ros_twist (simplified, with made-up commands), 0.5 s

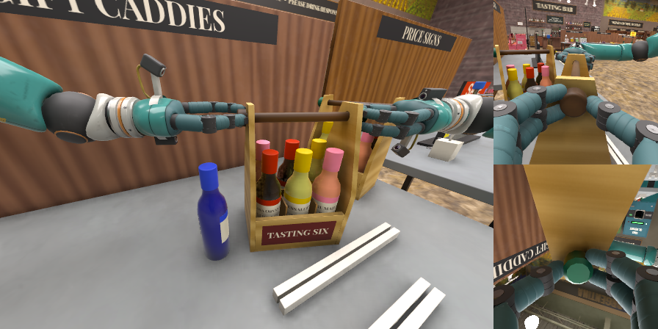R 451 -275 243, 9 100 0, -99 9 -13, 20, tips 0 -18 144, 12 18 145, -12 19 146. L 470 -58 245, -9 -100 -2, -100 9 0, 17, tips 0 18 144, 12 -17 145, -12 -17 146. Base. Head -11 26. Camera 198 -18 293, 88 -18 -43, -20 -98 0

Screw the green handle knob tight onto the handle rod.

right_twist: {linear: {x: 0.000, y: 0.000, z: 0.000}, angular: {x: 0.00, y: 0.00, z: 0.00}}
right_gripper: {position: 0.034}
right_thumb: {thumb_x: 0.000, thumb_y: -0.059, thumb_z: 0.023}
right_index: {index_x: 0.000, index_y: 0.046, index_z: 0.013}
right_middle: {middle_x: 0.000, middle_y: 0.050, middle_z: 0.015}
left_twist: {linear: {x: 0.000, y: 0.000, z: 0.000}, angular: {x: 0.00, y: 0.00, z: 0.00}}
left_gripper: {position: 0.002}
left_thumb: {thumb_x: 0.000, thumb_y: 0.000, thumb_z: 0.000}
left_index: {index_x: 0.000, index_y: 0.000, index_z: 0.000}
left_middle: {middle_x: 0.000, middle_y: 0.000, middle_z: 0.000}
cmd_vel: {linear: {x: 0.000, y: 0.000}, angular: {z: 0.000}}
head: {pan: 0.00, tilt: 0.00}
